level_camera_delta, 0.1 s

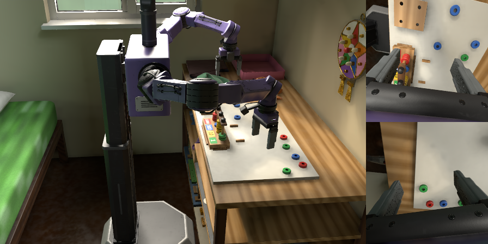R 307 738 1214, 0 100 1, -38 -1 93, 94. L 224 669 1726, 0 100 0, 100 0 8, 94. Base. Camera 920, 0 48 88, 100 0 0

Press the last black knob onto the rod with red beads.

done
